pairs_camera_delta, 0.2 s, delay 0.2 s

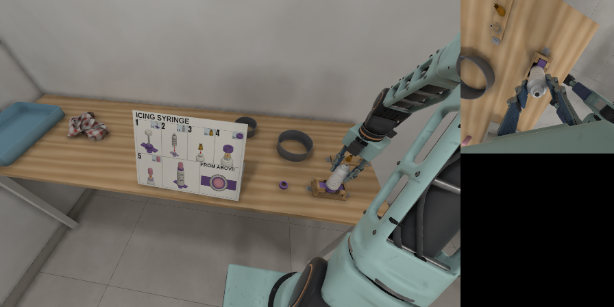R 392 64 689, -1 65 76, 54 64 -55, 43. Base. Camera 700, 0 -65 -76

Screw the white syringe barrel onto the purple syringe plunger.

position x=+0 y=+1 z=+1 rotation rx=+0.1 ry=+33.5 rz=+38.4 grip=-9 | base forward=+0 left=+0 turn_left=+0.0
